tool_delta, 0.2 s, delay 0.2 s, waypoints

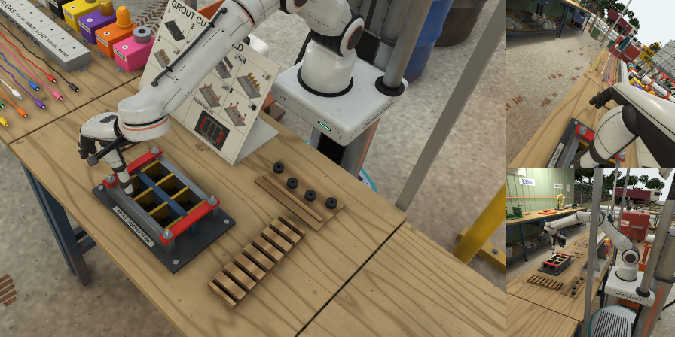R -278 898 727, -4 100 -1, -72 -2 69, 136, tips 21 -11 176, 34 146 178, 9 148 178, -14 57 93, -30 55 85. Base. Camera 1011, 6 77 64, 100 -7 0

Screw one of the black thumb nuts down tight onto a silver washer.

R385427456500500500450t500527501i500476501m500472500r500500500l500500500 B500500500
